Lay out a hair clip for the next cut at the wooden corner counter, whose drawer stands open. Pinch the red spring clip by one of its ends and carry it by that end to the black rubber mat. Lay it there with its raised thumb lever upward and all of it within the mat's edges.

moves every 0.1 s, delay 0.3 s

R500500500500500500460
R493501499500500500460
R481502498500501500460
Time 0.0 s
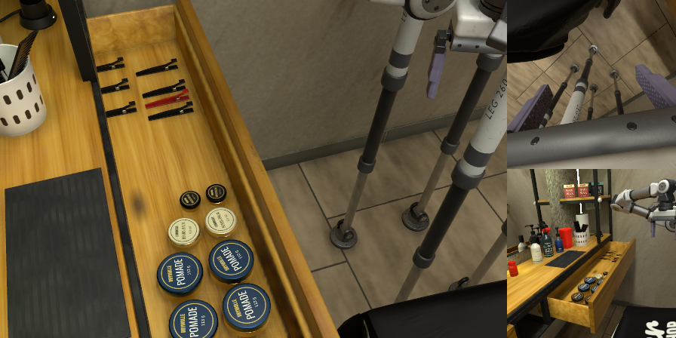C550 R579618382506599492402508519110e491579417

R466503497500502501460
R454504497500504501470
R447505497500504502500e486515553
R444506500500505502500e492503564
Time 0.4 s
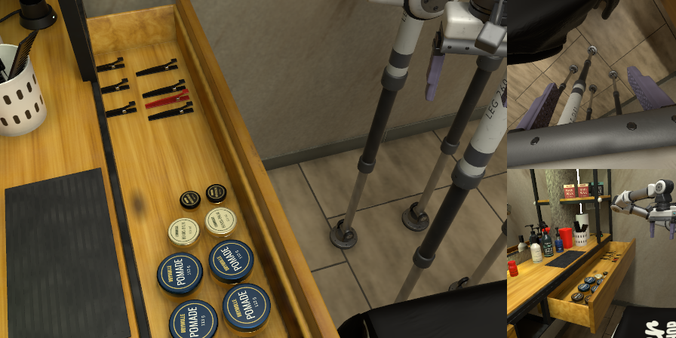C550 R574619382506599492402508520083e490581419

R443506503500505502500e497502564
R443507506500506502500e502501563
R443508508500506503500e506501558
R444508512500507503500e508504554
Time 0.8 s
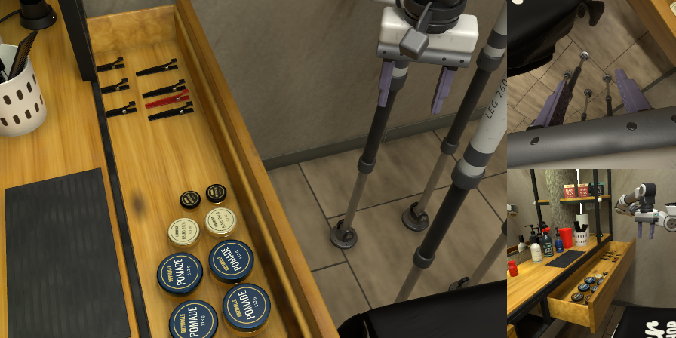C550 R553621380504600491404506526060e484587439

R446508517500508503500e513500554
R447509521499509504500e515504553
R449510526499509504500e516511549
R452511530499509504500e521508550
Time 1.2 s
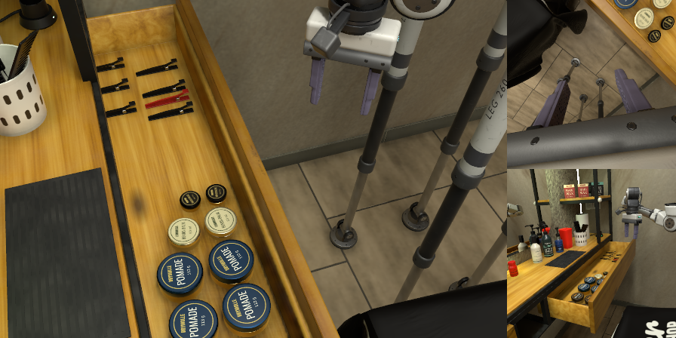C550 R530624384500600491406503535060e486589463

R454511534499510504500e528500552
R458511537499511504500
R461511539499511504500
R462512541498511504500
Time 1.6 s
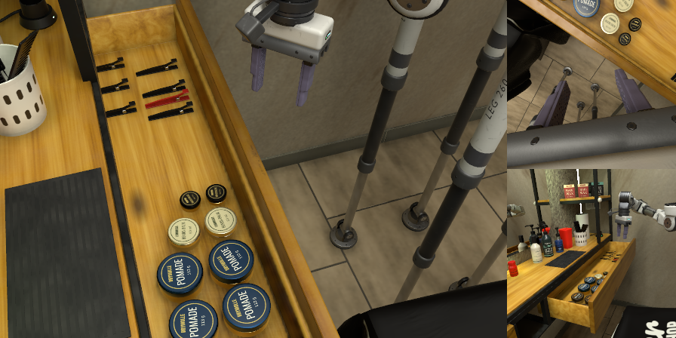C550 R509629394494599490411500546060e492592484

R464513544498512504500
R467513545498512504500
R469514545498512505500
R469515546498512505500
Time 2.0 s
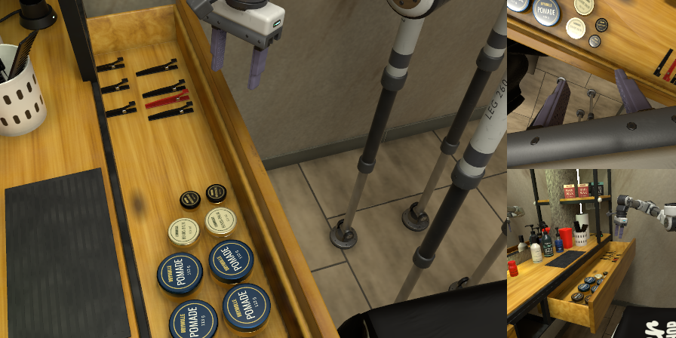C550 R493633410487599489420497560060e504596503

R470517547497512504500
R471518546497512504500
R471519545497512504500e533526519
R470520544497512504500
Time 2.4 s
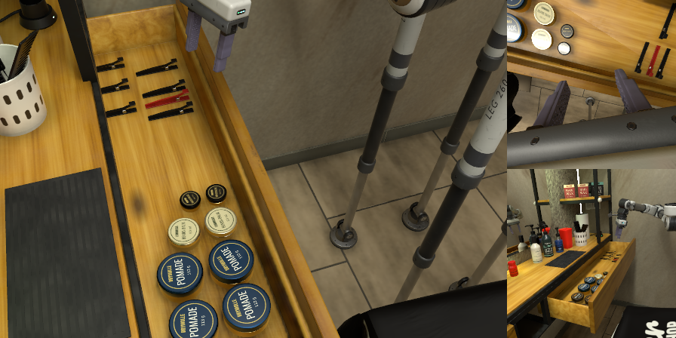C550 R479639429480597488432494573060e518604517

R470523543496511504500
R470525542496511504500
R470528539496511504500
R470532536496511504500
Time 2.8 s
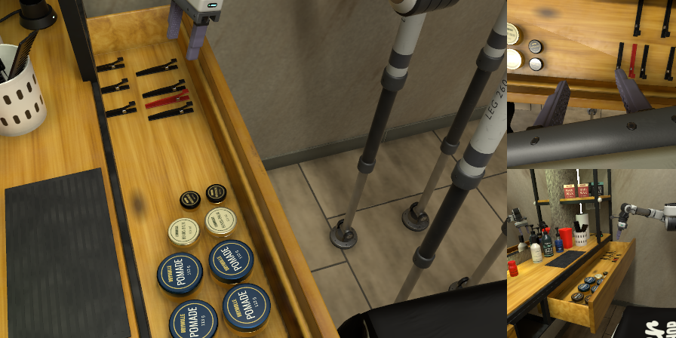C550 R467647447473595487445495583060e532615526

R471537532496511504500
R473540529496511504500
R477544523498508503500
R481547519499504502500
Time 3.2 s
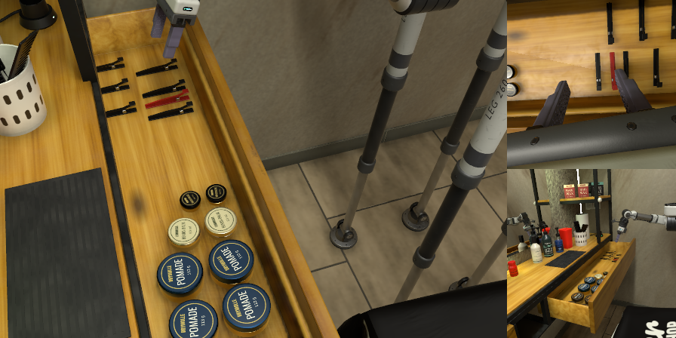C550 R454660463466593486458498591060e541624529

R487543512
R492535507
R497522503
R499510501
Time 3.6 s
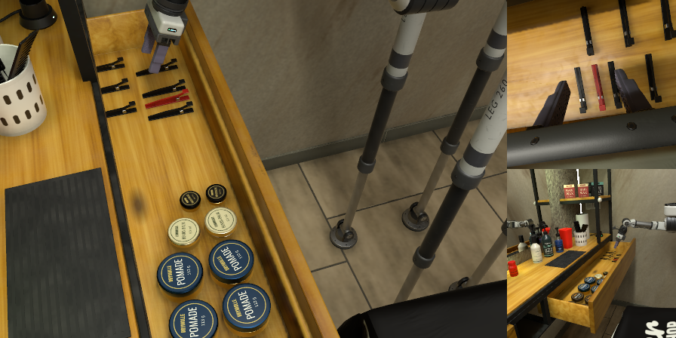C550 R445678472462591487467500594060e545635527

hold
hold
hold
R500500499500500500465
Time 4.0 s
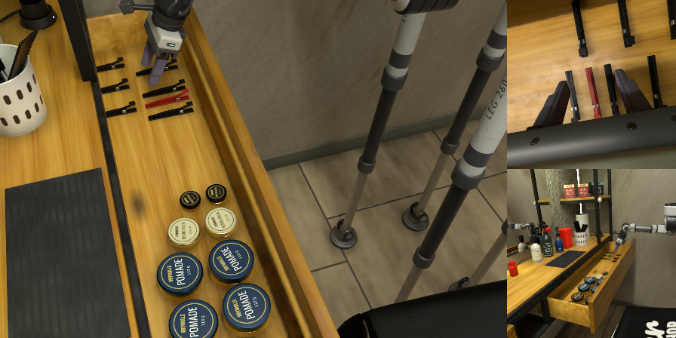C550 R444685473461591487467500594060e546639526

R499505498
R498511496e498508496
R497515495e498511495
R497516495
R497516496
R497515497
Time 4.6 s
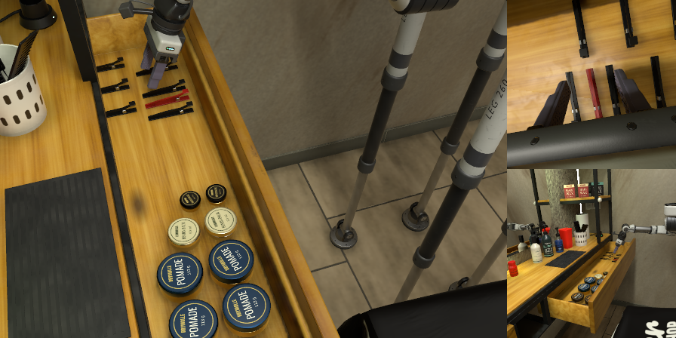C550 R443688472462591487467500594052e545641525

R497515497
R498515497
R497517498
R496519499
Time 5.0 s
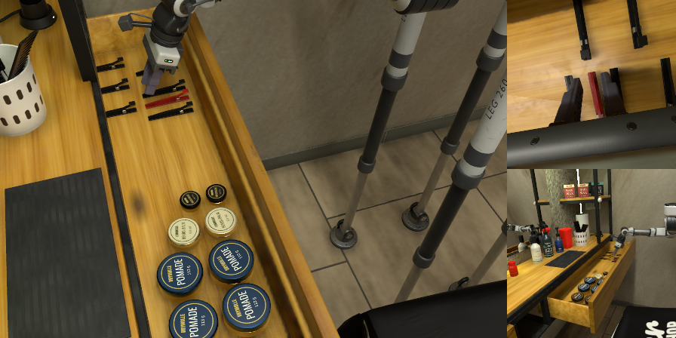C550 R442695471462591487467500594025e544644524

R496519498
R496516498
R498511499
R499508500
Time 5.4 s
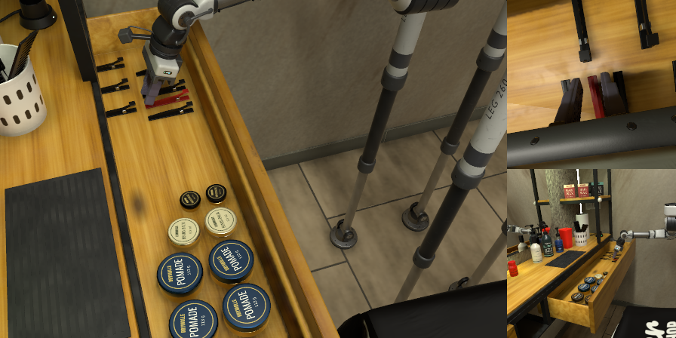C550 R441702470462591487467500594025e543647522

hold
R500502500
hold
hold
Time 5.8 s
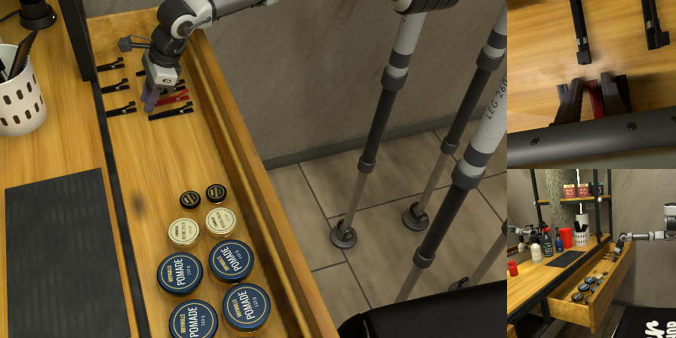C550 R440706470462591487467500594025e543649521

R500501500500501500475
hold
hold
hold
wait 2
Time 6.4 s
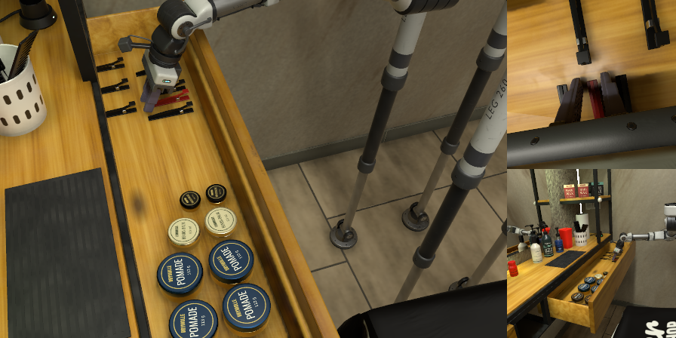C550 R440706469461591487468500595019e543649521

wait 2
R499496500
R499490500
R498480499
R497473498
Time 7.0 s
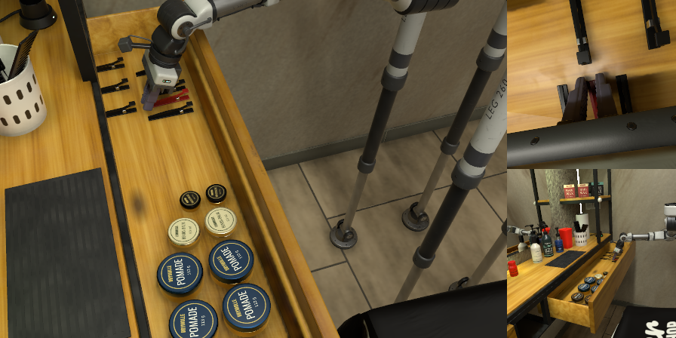C550 R440706470461591487468500595013e543650521

R493464494
R492458488
R497453480
R505452474
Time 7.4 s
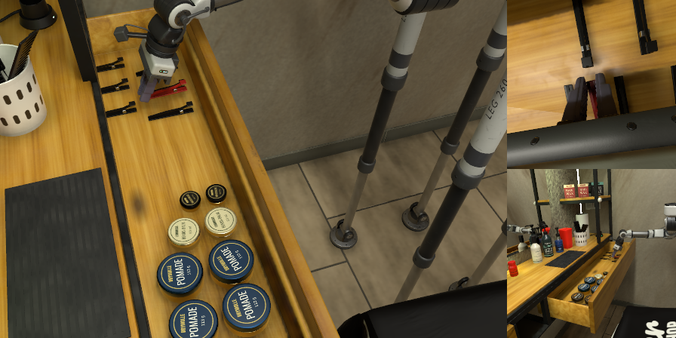C550 R439698469461591487468500595013e541646522

R512454470500498500500
R516458466500496499500
R519462462500494499500
R519466458500493499500e480486493
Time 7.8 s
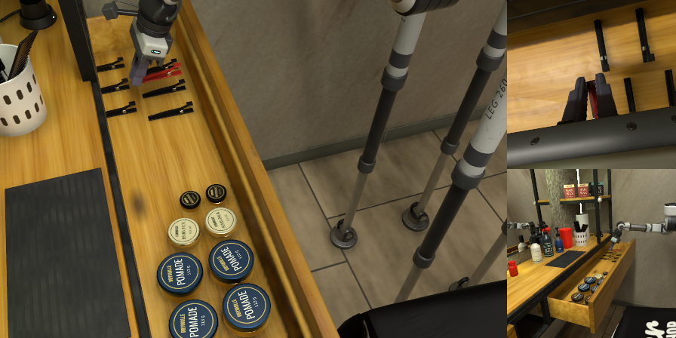C550 R439679460461591487468500595013e535638522

R518469456501492499500
R516472453500491499500
R513474450500491499500
R510477448500491499500
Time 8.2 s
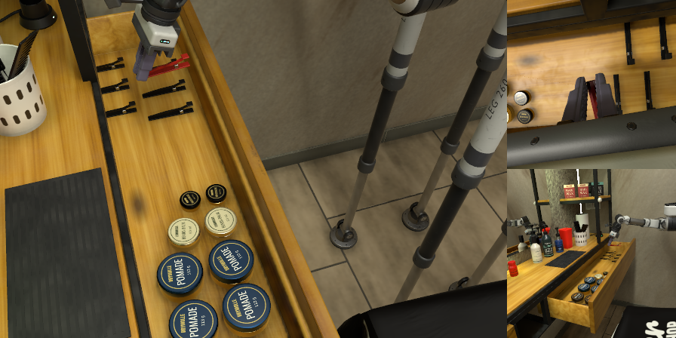C550 R447663445463592484460500592013e528630521

R506480447500490500500
R503482446500490500500
R499485445500491500500
R496486444500491500500
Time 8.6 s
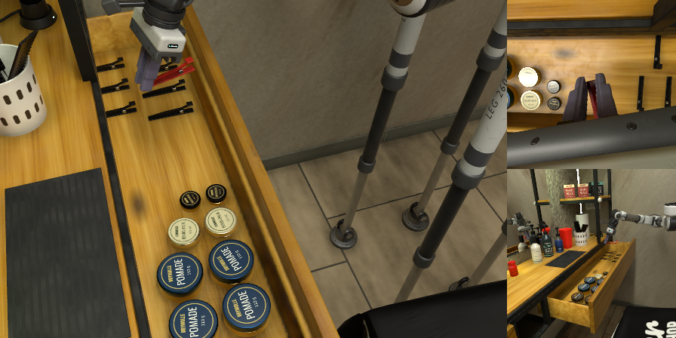C550 R452653424467592480449500586013e516624514

R493489444499491500500
R491490444499491500500
R488493444499492500500
R485494444500492500500e474495451
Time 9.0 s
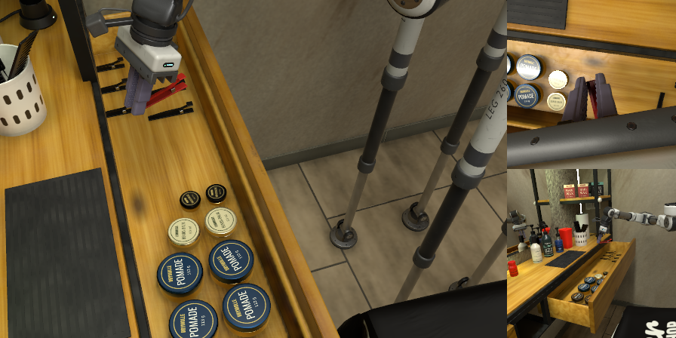C550 R452647402470592476438500578013e501618501

R483496445500491501500
R481497446499491501500
R479499447499492501500
R478502447499492501500
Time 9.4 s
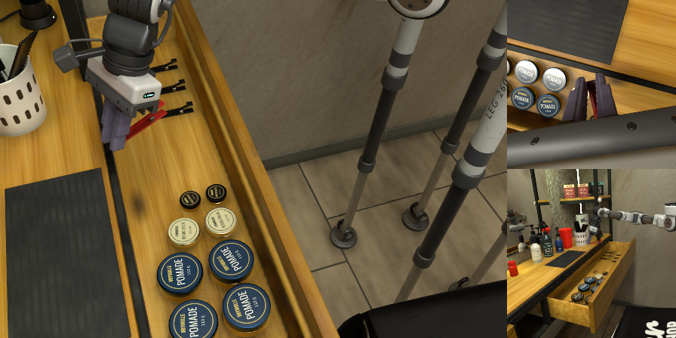C550 R447644379474592473429501570013e489614482

R476505448500492501500
R475507449499492501500
R474511452499492502500
R475516456499493502500
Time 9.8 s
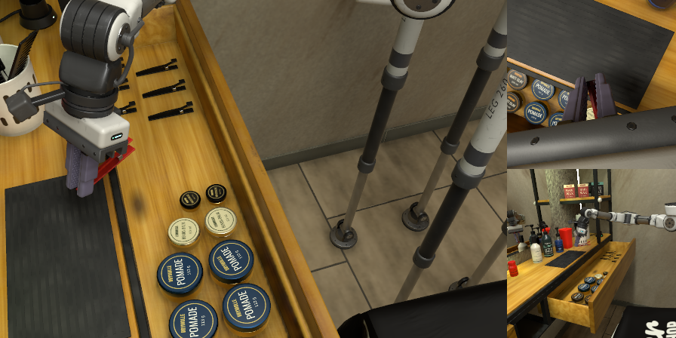C550 R440644357477592469421501561013e483612461

R480518467499495501500
R485517478
R491511491
hold
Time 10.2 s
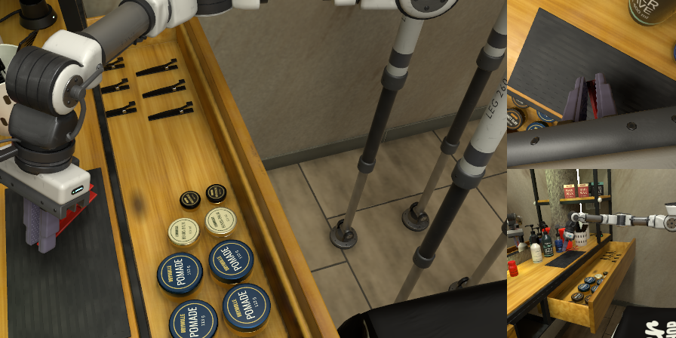C550 R430649338479592466415500552013e481612441

hold
R500500500
hold
R500504500
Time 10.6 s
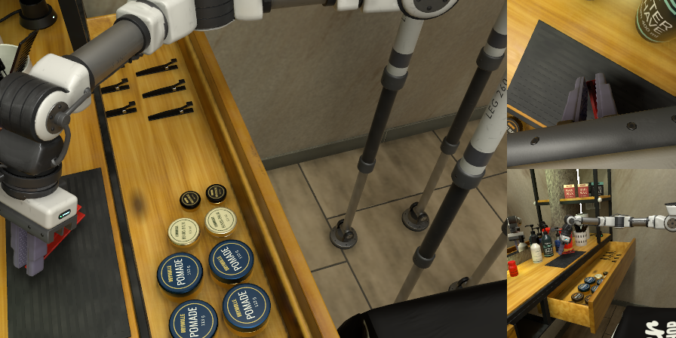C550 R428652334479591465414500552013e482613434

R500511500
R500516500
R500517500
R500512500
R500508500
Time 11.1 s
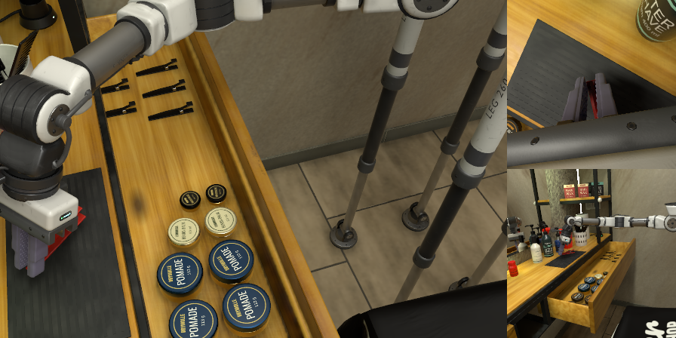C550 R428654334479591465414500552013e482614434

R500505500
hold
hold
R500500500501500500519
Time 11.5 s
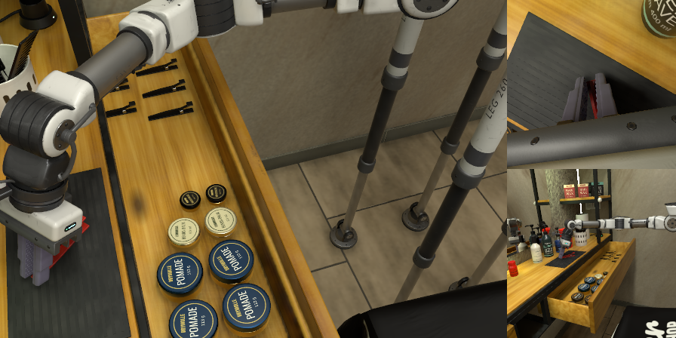C550 R427659334479591465414500552013e482617434

hold
hold
hold
hold
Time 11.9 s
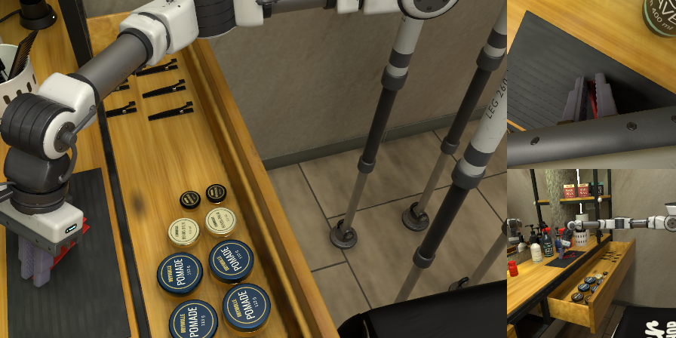C550 R427660334479591465414500552013e482617434

hold
R501499500
R502491501
R504481503499500500540
R510469506499500500540
